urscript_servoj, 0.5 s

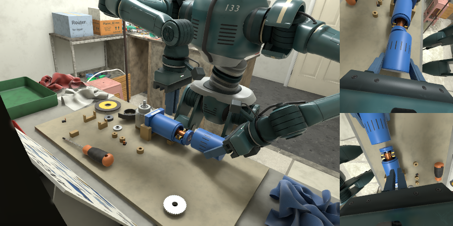R joints 98 4 -100 90 -81 81 -6, 407 63 139, 0 0 -100, 100 1 0, 8. L joints 69 73 -94 112 -59 47 -73, 377 202 59, 1 -71 -71, -100 -1 0, 61. Torso joints 427. Base. Camera 875 405 438, -71 -52 -47, -62 78 7
servoj([1.7189, 0.0645, -1.7519, 1.5623, -1.4202, 1.4062, -0.1119]) # right
rq_move(237) # right
servoj([1.2028, 1.2771, -1.6319, 1.9488, -1.0341, 0.8235, -1.2757]) # left
rq_move(113) # left
set_torso([0.427])
set_base([0.000, 0.000, 0.0000])

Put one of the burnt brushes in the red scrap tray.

servoj([1.6729, -0.0523, -1.7899, 1.4492, -1.4431, 1.3627, -0.1065]) # right
rq_move(235) # right
servoj([1.2361, 1.5588, -1.5618, 2.0479, -0.9163, 1.0057, -1.4008]) # left
rq_move(136) # left
set_torso([0.428])
set_base([0.000, 0.000, -0.0001])
